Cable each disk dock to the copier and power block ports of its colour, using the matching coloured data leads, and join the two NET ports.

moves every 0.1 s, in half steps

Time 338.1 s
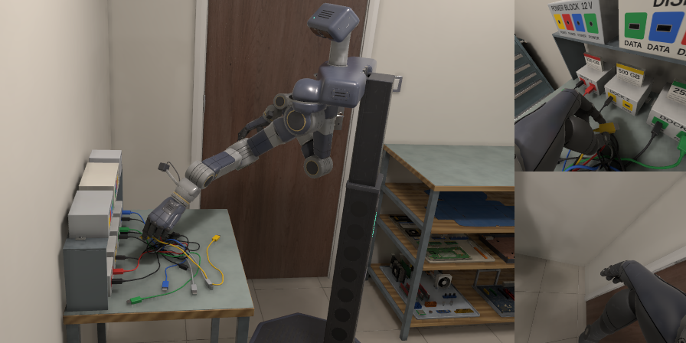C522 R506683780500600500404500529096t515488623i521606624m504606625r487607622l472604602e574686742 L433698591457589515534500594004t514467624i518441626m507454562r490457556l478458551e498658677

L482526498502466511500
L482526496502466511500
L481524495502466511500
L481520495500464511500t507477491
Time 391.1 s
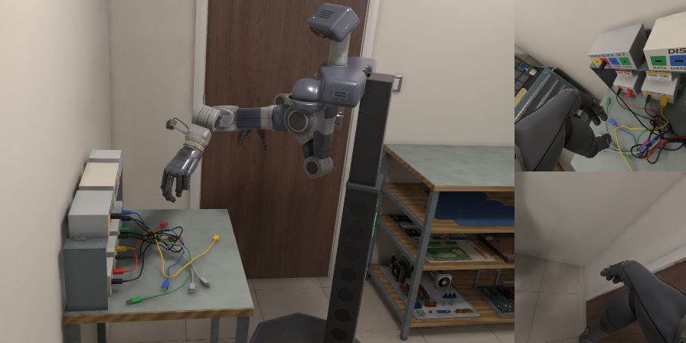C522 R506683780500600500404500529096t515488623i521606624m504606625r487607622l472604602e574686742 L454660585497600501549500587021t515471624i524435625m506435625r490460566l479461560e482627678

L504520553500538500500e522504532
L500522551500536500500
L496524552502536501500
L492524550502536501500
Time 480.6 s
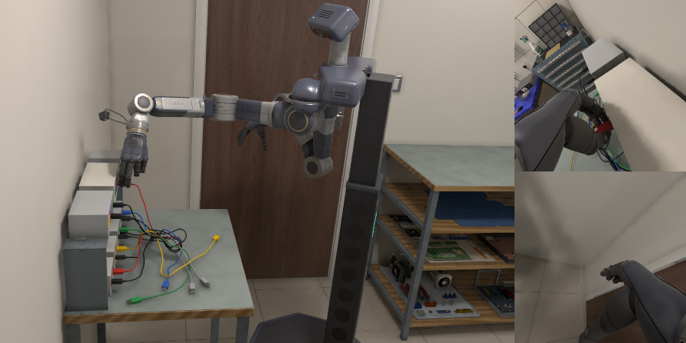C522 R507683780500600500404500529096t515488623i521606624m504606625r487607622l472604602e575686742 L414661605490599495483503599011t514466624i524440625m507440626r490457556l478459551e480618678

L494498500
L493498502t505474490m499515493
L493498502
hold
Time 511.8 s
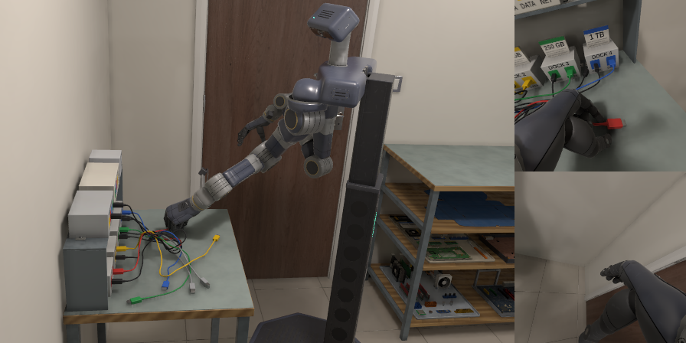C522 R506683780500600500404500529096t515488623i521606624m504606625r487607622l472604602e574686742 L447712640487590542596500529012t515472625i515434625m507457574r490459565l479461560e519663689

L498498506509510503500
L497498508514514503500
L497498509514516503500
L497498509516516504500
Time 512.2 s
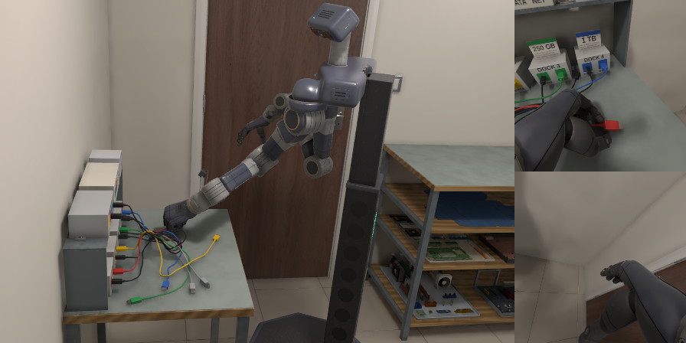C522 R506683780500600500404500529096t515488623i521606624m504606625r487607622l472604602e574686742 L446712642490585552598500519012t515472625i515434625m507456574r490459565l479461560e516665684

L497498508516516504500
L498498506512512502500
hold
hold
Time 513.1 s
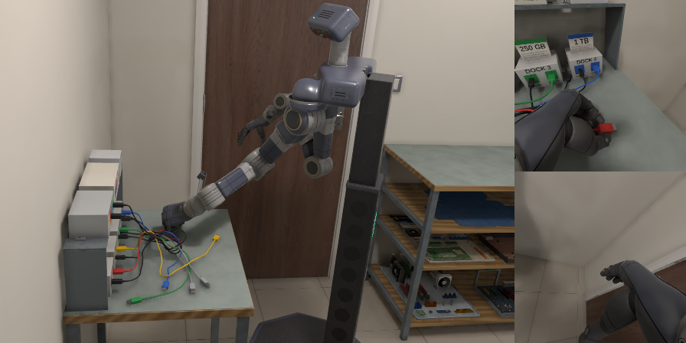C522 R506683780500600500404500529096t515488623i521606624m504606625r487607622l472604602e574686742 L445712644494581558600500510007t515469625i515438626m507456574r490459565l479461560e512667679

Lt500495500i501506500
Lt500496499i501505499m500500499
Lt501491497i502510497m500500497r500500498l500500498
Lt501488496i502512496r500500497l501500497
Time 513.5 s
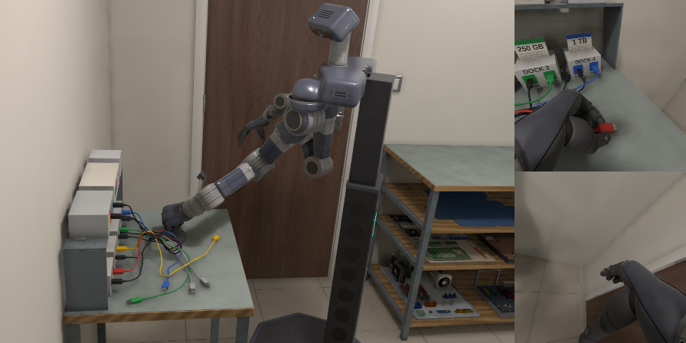C522 R506683780500600500404500529096t515488623i521606624m504606625r487607622l472604602e574686742 L445712644495581558600500509005t515468625i516439626m507456574r490459565l479461560e512667679

Lt501488497m500500497
Lm500500497r500500497l501499497
L503500499502500501500m500500497r500500497
L501502498506500502500m500500497l500500498
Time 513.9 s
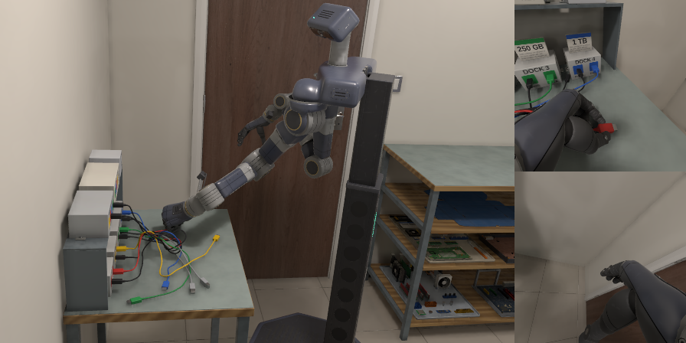C522 R506683780500600500404500529096t515488623i521606624m504606625r487607622l472604602e574686742 L445712644495581559600500509004t515467625i516440626m507456570r490459561l479460556e512667679

L501504498510500502500m500500497r500500497l500500498
L501506498515500501500
L501506498513500500500m500500497r500499497l500499498e485498488
hold
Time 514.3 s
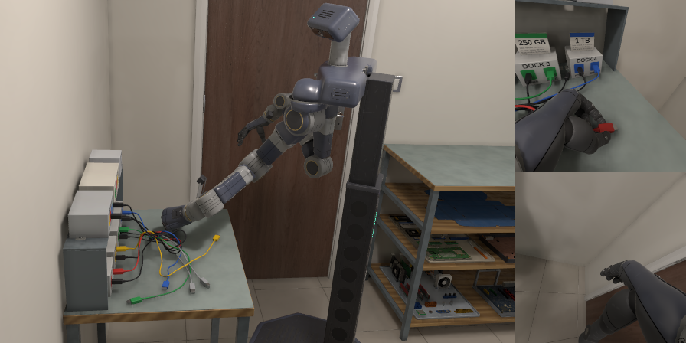C522 R507683780500600500404500529096t515488623i521606624m504606625r487607622l472604602e574686742 L445713643494575566600500509004t515467625i516440626m507456567r490459558l479460553e510667676

L502502501m500500497l500499498
hold
Lm500499498r499499499
Lt501486495i502515495
Lt502478492i504522492
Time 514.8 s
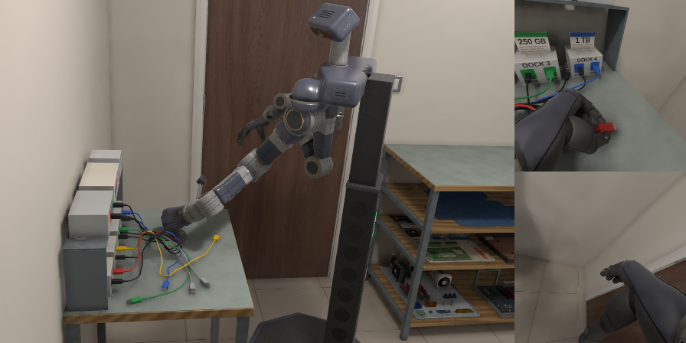C522 R507683780500600500404500529096t515488623i521606624m504606625r487607622l472604602e574686742 L445713643494575566600500509004t515467625i516440626m507455563r490458557l478459552e509667676

Lt502475491i504524490r500499500
Li503525490
Lr500499499
hold
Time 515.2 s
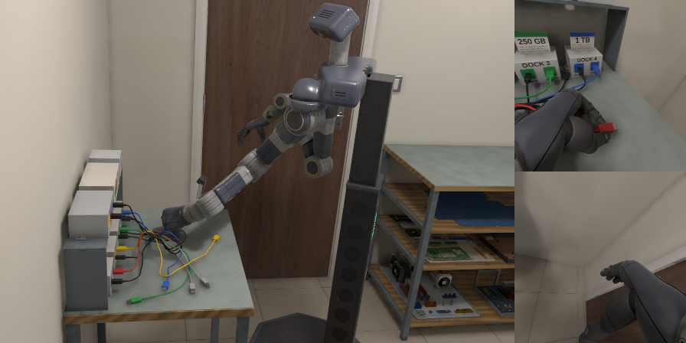C522 R507683780500600500404500529096t515488623i521606624m504606625r487607622l472604602e574686742 L445713643494575566600500509003t515466625i515440626m507455563r490457556l478459551e509667676

hold
hold
Le528522489
Le551542478
Le556544469
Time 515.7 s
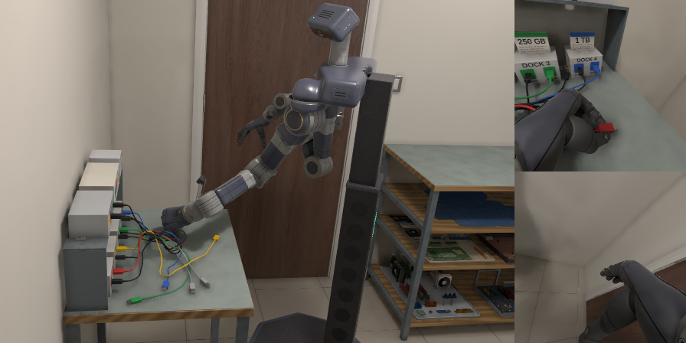C522 R507683780500600500404500529096t515488623i521606624m504606625r487607622l472604602e574686742 L445713643495575566600500508003t515466625i515441626m507455563r490457556l478459551e515672673

Le556540465
Le555536461
Le554534458
Le551530455
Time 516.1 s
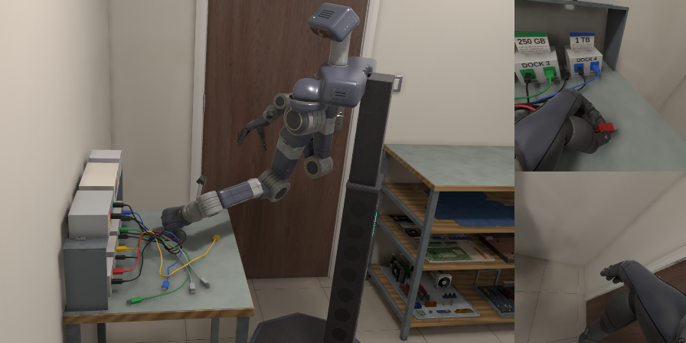C522 R507683780500600500404500529096t515488623i521606624m504606625r487607622l472604602e574686742 L445713643495575566600500508003t515466625i515440626m507455563r490457556l478459551e526680665

Le548526451
Le544522450
Le539516452
L502500501e529510462
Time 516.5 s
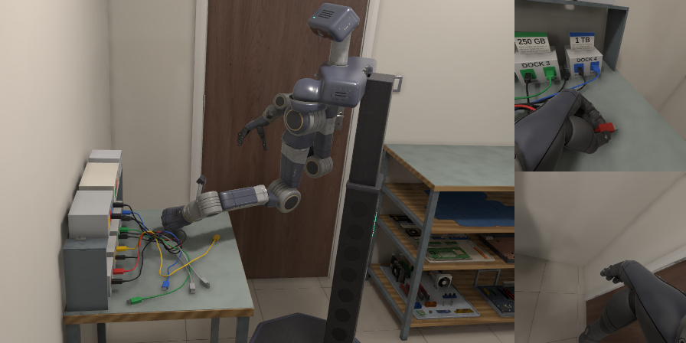C522 R506683780500600500404500529096t515488623i521606624m504606625r487607622l472604602e574686742 L445713643495575566600500508003t515466625i515440626m507455563r490457556l478459551e536684655

L503494499e515506478
L502486494499494502500e519504484
L505478491502482501500e546506468
L507468488502472501500
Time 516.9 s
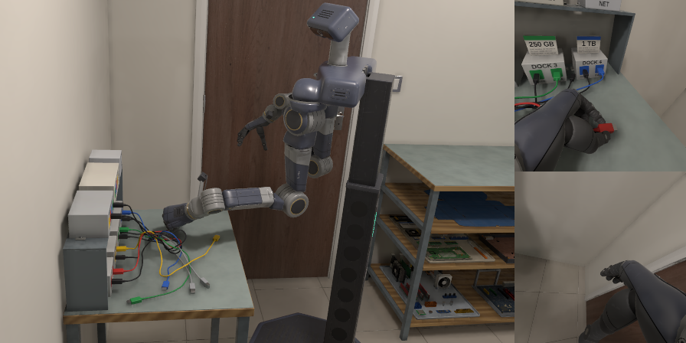C522 R506683780500600500404500529096t515488623i521606624m504606625r487607622l472604602e574686742 L445710642489575565598499518003t515466625i515440626m507455563r490457556l478459551e542686649

L506458483501466503500
L506452479503462503500
L505448476504462501500
L501446473504464501500
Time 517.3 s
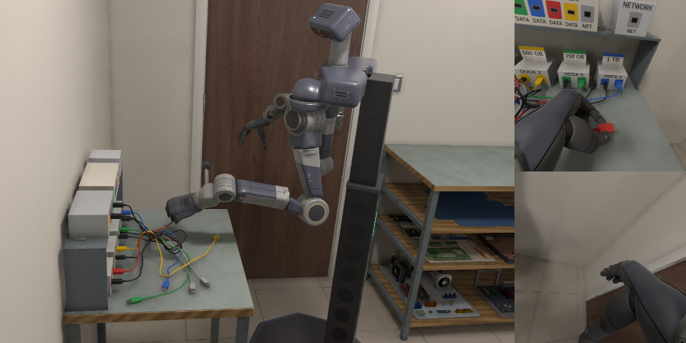C522 R507683780500600500404500529096t515488623i521606624m504606625r487607622l472604602e574686742 L445699637470574560590500544003t515466625i515440626m507455563r490457556l478459551e557685632

L498446471504462501500
L498446470504462501500
L499446468502464501500
L497448467502464501500
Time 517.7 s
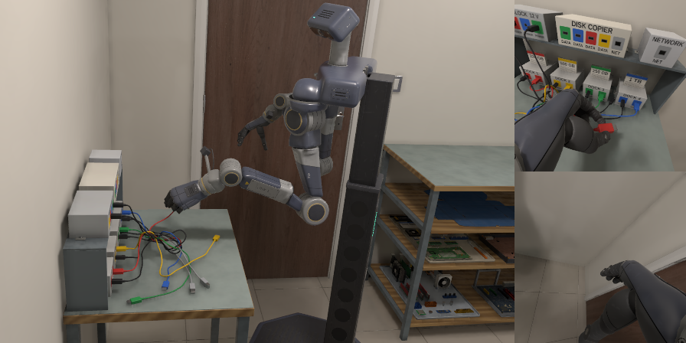C522 R506683780500600500404500529096t515488623i521606624m504606625r487607622l472604602e574686742 L444687629453573551574500568003t515466625i515440626m507455563r490457556l478459551e558685633

L493448466501462503500
L493450468501462503500
L490450469502464501500
L488450468502464501500
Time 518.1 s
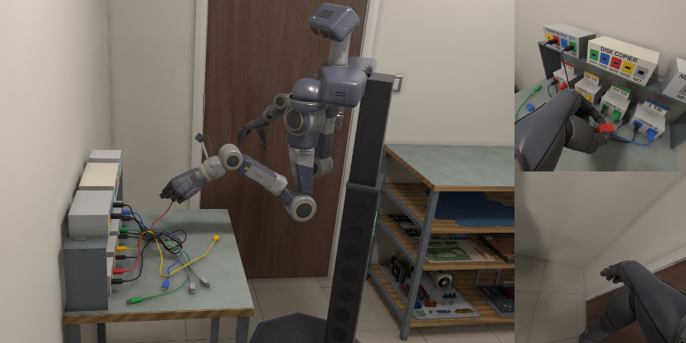C522 R506683780500600500404500529096t515488623i521606624m504606625r487607622l472604602e574686742 L441677622441571538554500584003t515466625i515440626m507455563r490457556l478459551e549686642

L485452465501462503500
L481454465501462503500
L478458468499464502500e417476574
L471462470499464502500e419468568
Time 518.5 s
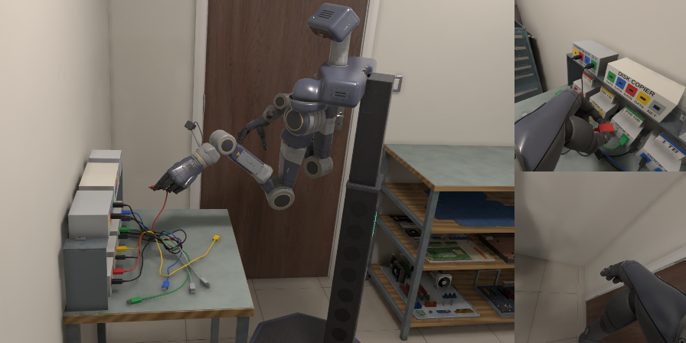C522 R506683780500600500404500529096t515488623i521606624m504606625r487607622l472604602e574686742 L437667614431570520528500596003t515466625i515440626m507455563r490457556l478459551e532683657

L464468472499462502500
L457476473499462502500
L454488481499462502500
L455498490499462502500
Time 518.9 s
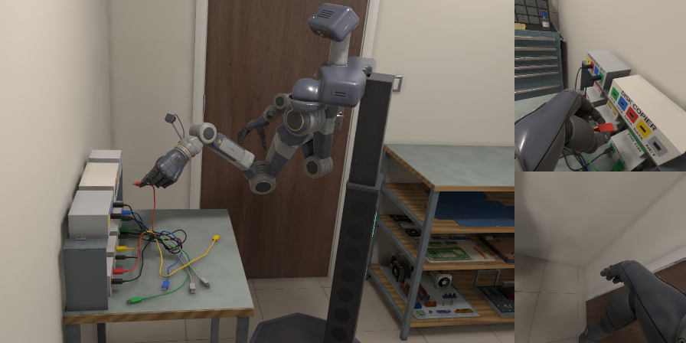C522 R506683780500600500404500529096t515488623i521606624m504606625r487607622l472604602e574686742 L425662608428569498496499600003t515466625i515440626m507455563r490457556l478459551e517675668

L460502494499464502500
L467500496499468502500
L475498497499480502500
L484498496499492502500
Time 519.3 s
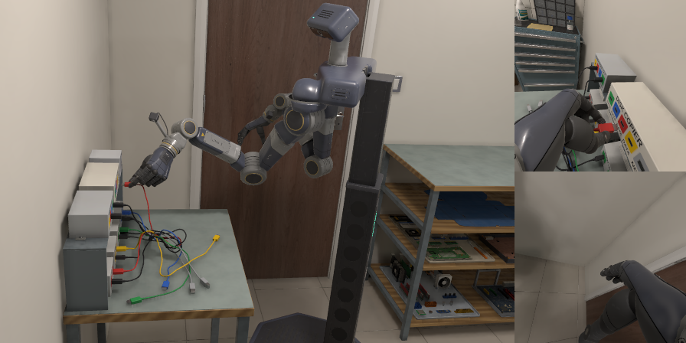C522 R506683780500600500404500529096t515488623i521606624m504606625r487607622l472604602e575686742 L418662607429568483477500597003t515466625i515440626m507455563r490457556l478459551e509669672

hold
hold
hold
hold
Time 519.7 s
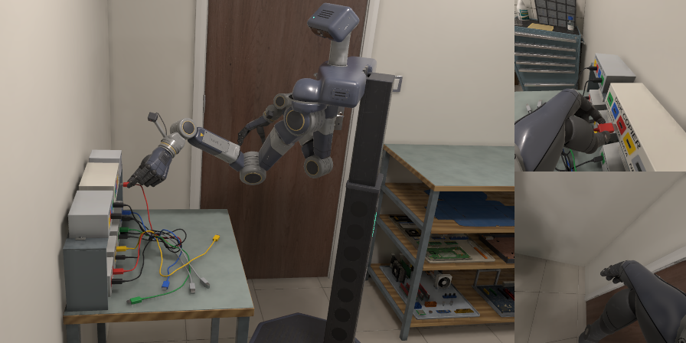C522 R507683780500600500404500529096t515488623i521606624m504606625r487607622l472604602e575686742 L418662606429568483477500597003t515466625i515440626m507455563r490457556l478459551e508668672

L494500500500492500500t503476491i505523490
L488500498500486500500
L490498498500490500500t502478492i504522491
L494496498
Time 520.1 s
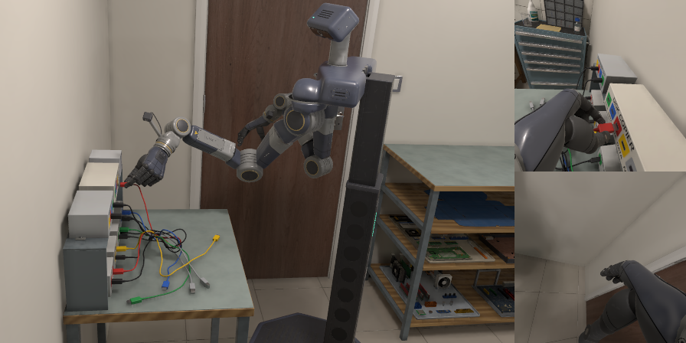C522 R506683780500600500404500529096t515488623i521606624m504606625r487607622l472604602e575686742 L415662606430568478470500595003t514466625i515440626m507455563r490457556l478459551e505666673

L497498497
L496498499t504478492
L496500499
L496502500
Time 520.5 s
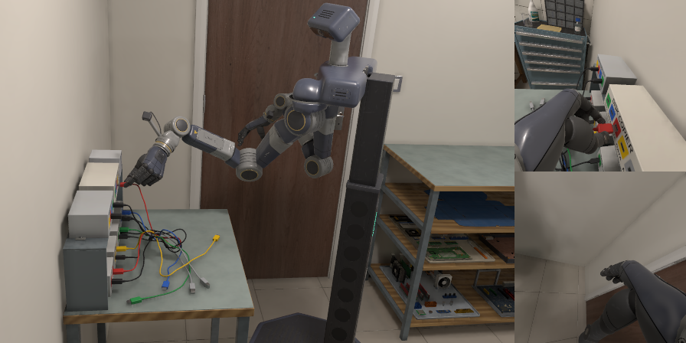C522 R507683780500600500404500529096t515488623i521606624m504606625r487607622l472604602e575686742 L415662606430568478470500595003t513466625i515440626m507455563r490457556l478459551e505666673

L494502500
L491500501
hold
Lt507479493i504521492
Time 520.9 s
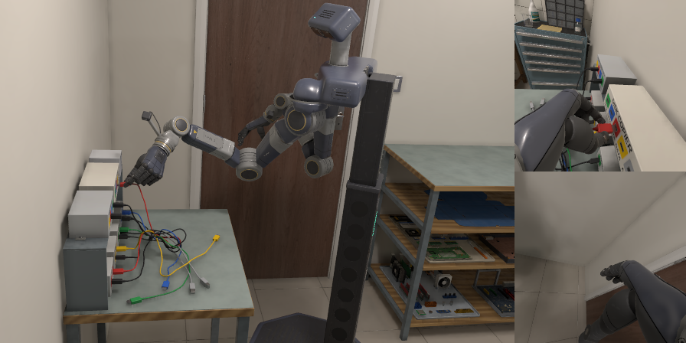C522 R507683780500600500404500529096t515488623i521606624m504606625r487607622l472604602e574686742 L415662606430568478469500595003t512466624i516440626m507455563r490457556l478459551e504665673

hold
hold
hold
L501502498
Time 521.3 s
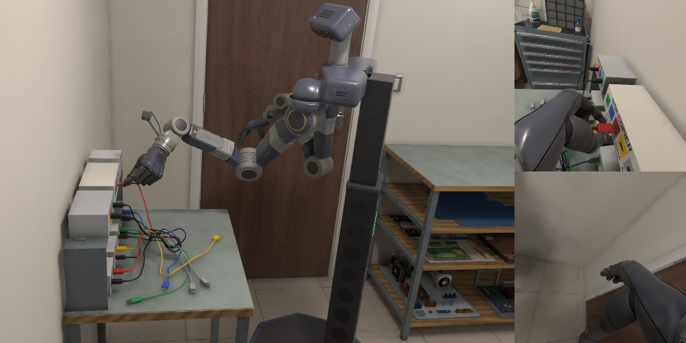C522 R507683780500600500404500529096t515488623i521606624m504606625r487607622l472604602e574686742 L415662606430568478469500595003t513465624i518440626m507455563r490457556l478459551e504665673

L506502500
L509502499
L511500500
L511498500
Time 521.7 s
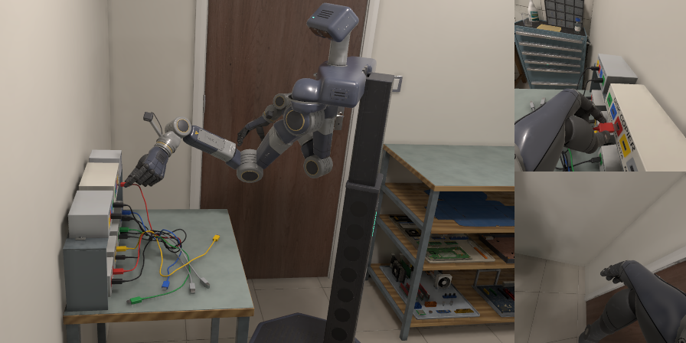C522 R506683780500600500404500529096t515488623i521606624m504606625r487607622l472604602e574686742 L416662606430568478470500595003t515466625i518440626m507455563r490457556l478459551e506667673

hold
hold
Lt506479492
hold
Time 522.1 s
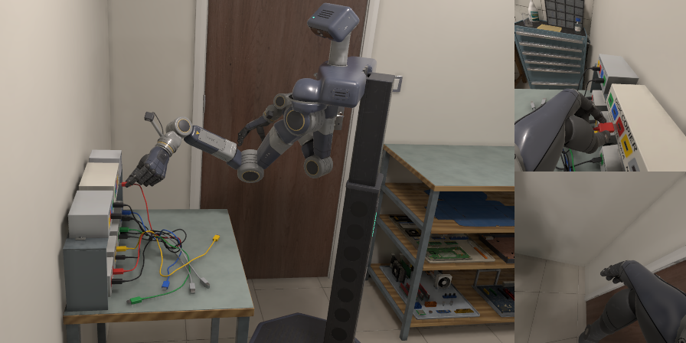C522 R507683780500600500404500529096t515488623i521606624m504606625r487607622l472604602e575686742 L417662606430568478470500595003t515466625i518440626m507455563r490457556l478459551e506667673

L498498499500496500500
L496496500500492500500
L496498499
L496498499
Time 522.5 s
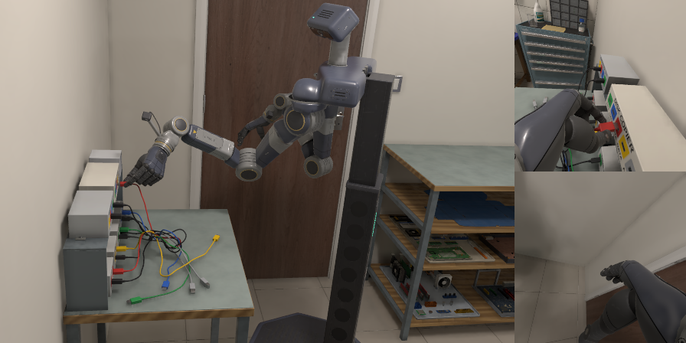C522 R506683780500600500404500529096t515488623i521606624m504606625r487607622l472604602e575686742 L415662606431568476466500594003t517466625i518440626m507455563r490457556l478459551e505666673

L496498499
L494498498
hold
L494500500
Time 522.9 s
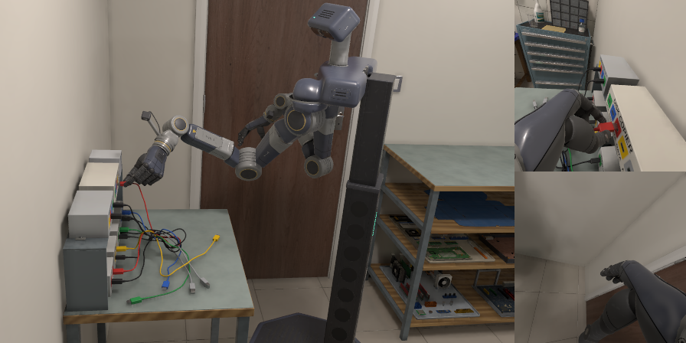C522 R507683780500600500404500529096t515488623i521606624m504606625r487607622l472604602e575686742 L415662606431568475466500594003t517466625i518440626m507455563r490457556l478459551e504665673

L492502499
L492500499
hold
hold
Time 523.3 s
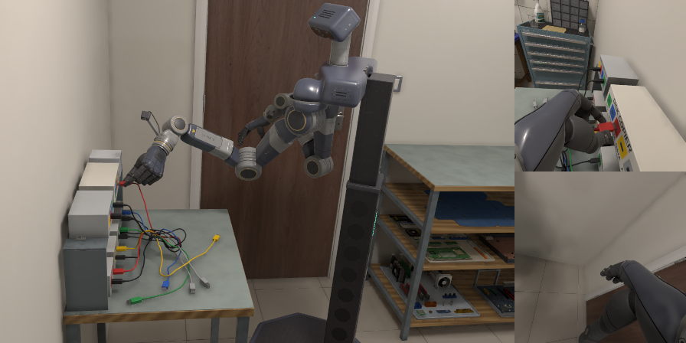C522 R507683780500600500404500529096t515488623i521606624m504606625r487607622l472604602e574686742 L415662606431568475466500594003t516466625i518440626m507455563r490457556l478459551e504665673

hold
hold
L498500499
L504500500
L509502499
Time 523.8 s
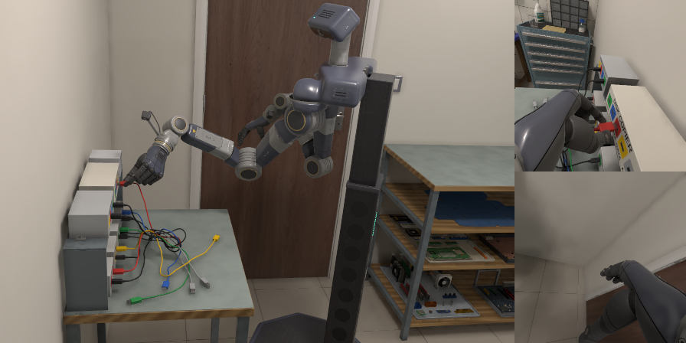C522 R507683780500600500404500529096t515488623i521606624m504606625r487607622l472604602e574686742 L415662606431568475466500594003t517466625i518440626m507455563r490457556l478459551e504665673

L511500500
hold
L506498500
hold
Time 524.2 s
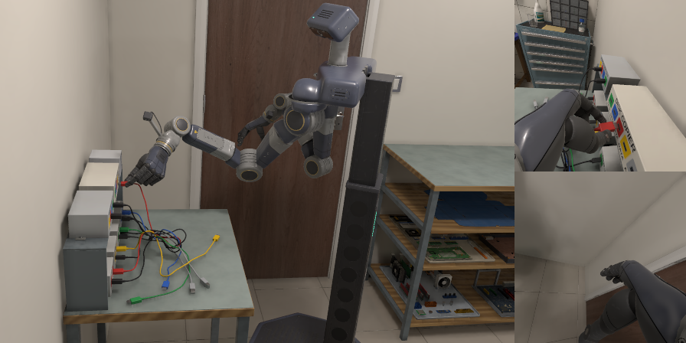C522 R506683780500600500404500529096t515488623i521606624m504606625r487607622l472604602e574686742 L416662606431568476467500594003t518466625i518440626m507455563r490457556l478459551e505666673

hold
L501502498500510500500
L500502496500520500500
L500500496499516502500
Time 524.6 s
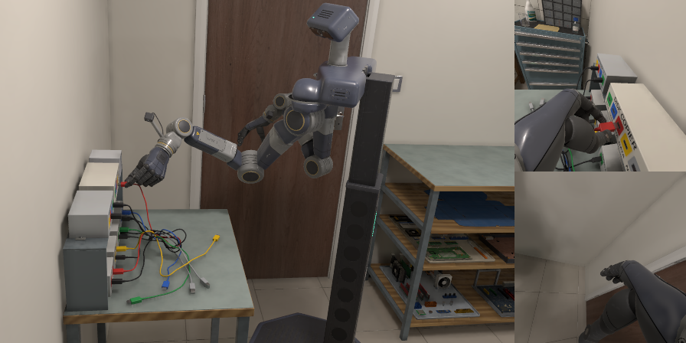C522 R506683780500600500404500529096t515488623i521606624m504606625r487607622l472604602e575686742 L416662606429568481474500597003t518466625i518440626m507455563r490457556l478459551e507668672

L497498497
L496498499500500500500
L496498499
hold
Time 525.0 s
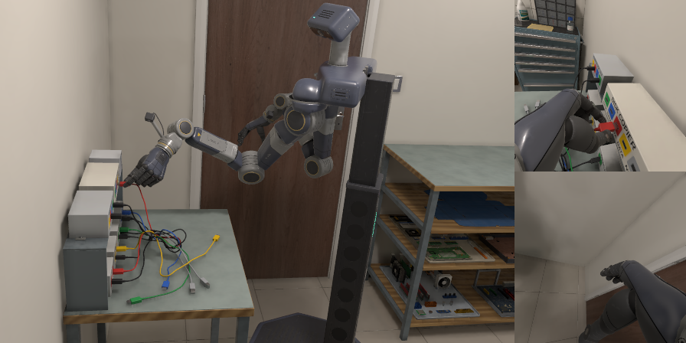C522 R507683780500600500404500529096t515488623i521606624m504606625r487607622l472604602e575686742 L415662606429568482476500597003t518466625i518440626m507455563r490457556l478459551e506668672

L497500501
L496500500
L496498500
L496498500
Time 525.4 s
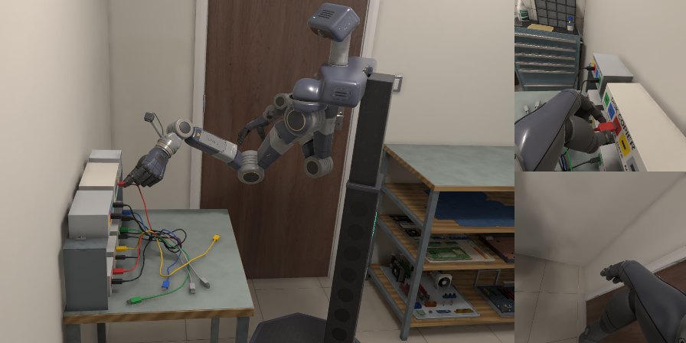C522 R507683780500600500404500529096t515488623i521606624m504606625r487607622l472604602e574686742 L415662606429568482476500597003t517466625i518440626m507455563r490457556l478459551e506667672

L496498500
L496498500
hold
hold
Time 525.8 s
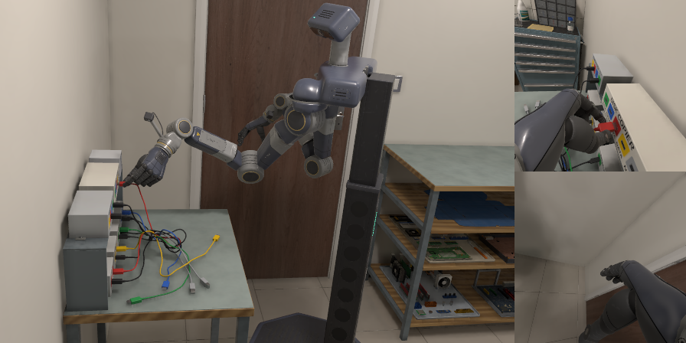C522 R507683780500600500404500529096t515488623i521606624m504606625r487607622l472604602e574686742 L415662606429568482476500597003t517466625i518440626m507455563r490457556l478459551e506667672

L494500500t504476491i503526489
L491500501t504475490i503527488
L491500501
L491502501
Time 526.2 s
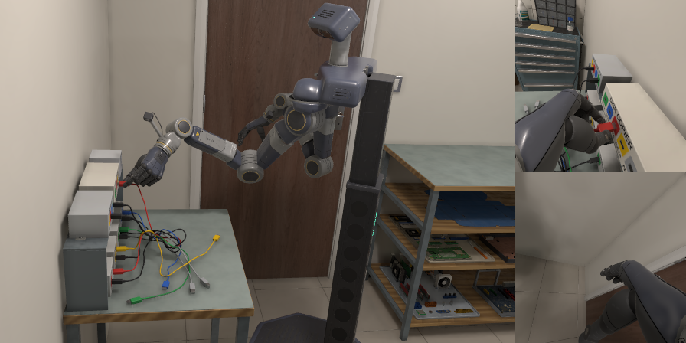C522 R507683780500600500404500529096t515488623i521606624m504606625r487607622l472604602e574686742 L415662606429568482476500597003t516465625i515440626m507455563r490457556l478459551e505667672

L489502500
L487502500
hold
hold
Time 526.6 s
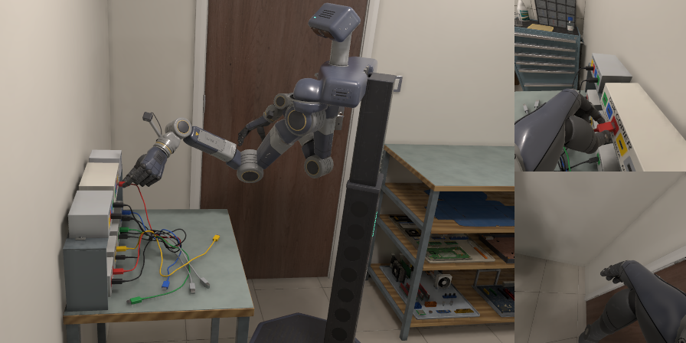C522 R507683780500600500404500529096t515488623i521606624m504606625r487607622l472604602e574686742 L414662606429568482476500597003t516465625i515440626m507455563r490457556l478459551e505667672

Lt505472489i506529487
L489504500t505470487i506531485
L489506500
L489506500t506470487
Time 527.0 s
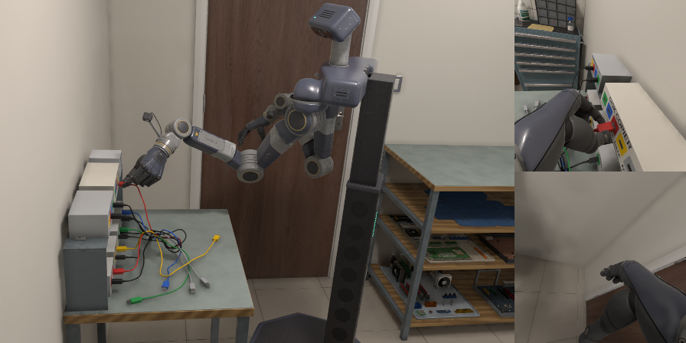C522 R507683780500600500404500529096t515488623i521606624m504606625r487607622l472604602e574686742 L414662606429568482475500597003t515465625i515440626m507455563r490457556l478459551e505667672

L489504500
L487500500
L487498500
L487498500
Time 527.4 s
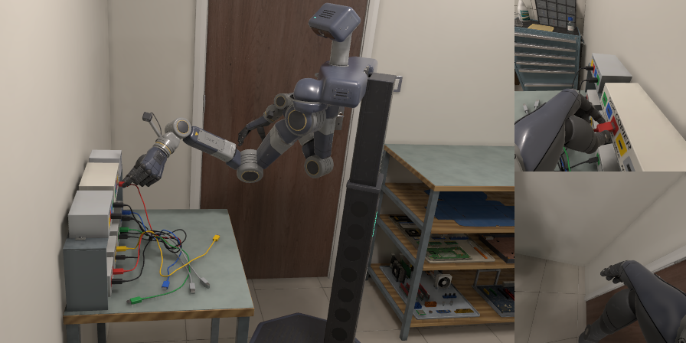C522 R507683780500600500404500529096t515488623i521606624m504606625r487607622l472604602e574686742 L414662606429568482475500597003t515465625i516440626m507455563r490457556l478459551e505667672

hold
L487504501
hold
hold
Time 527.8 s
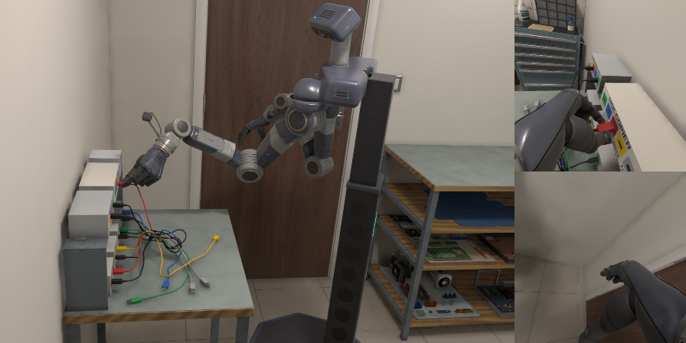C522 R507683780500600500404500529096t515488623i521606624m504606625r487607622l472604602e574686742 L414662606429568482475500597003t515465624i516440626m507455563r490457556l478459551e505666672

hold
L487502500t507463482i508538479
L488502498t507462481i508539478
L486504497i509539477
L484504498t508462480
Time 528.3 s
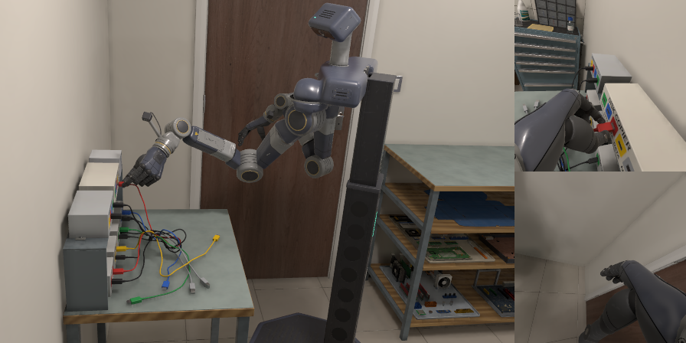C522 R507683780500600500404500529096t515488623i521606624m504606625r487607622l472604602e574686742 L414662606429568482475500597002t514465624i515440626m507455563r490457556l478459551e504666671

L483502500
L482502502
L480504501
hold
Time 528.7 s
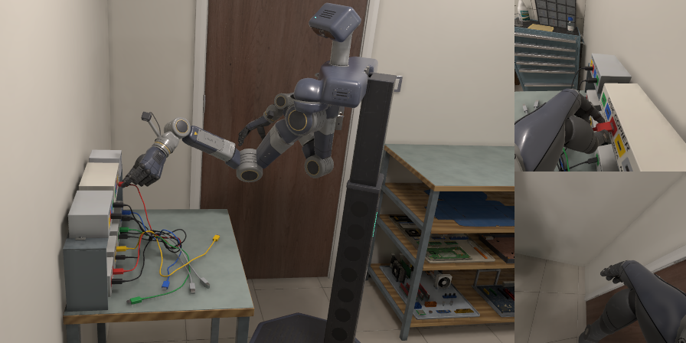C522 R507683780500600500404500529096t515488623i521606624m504606625r487607622l472604602e574686742 L413662606429568482475500597002t513463624i515439626m507455563r490457556l478459551e504666671

Lt507463480
hold
hold
hold
